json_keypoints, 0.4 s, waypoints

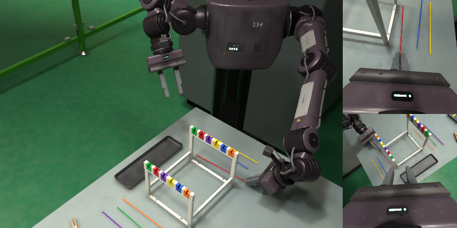R 460 -255 242, 57 27 -78, 33 -94 -8, 32. L 613 -8 16, -40 -56 -73, -81 58 0, 3. Camera 1443 -226 991, -76 -3 -65, -4 100 0
{"right": {"points": [391.7, -287.7, 335.5, 451.1, -230.9, 244.3, 468.6, -279.8, 240.1]}, "left": {"points": [661.1, 58.6, 102.9, 603.8, -1.7, 15.6, 622.6, -15.1, 15.6]}}

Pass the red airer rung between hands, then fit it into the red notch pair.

{"right": {"points": [397.9, -283.6, 337.7, 454.1, -222.6, 247.2, 473.6, -270.5, 241.9]}, "left": {"points": [660.8, 58.9, 116.7, 604.4, -2.1, 29.6, 620.8, -13.8, 29.5]}}
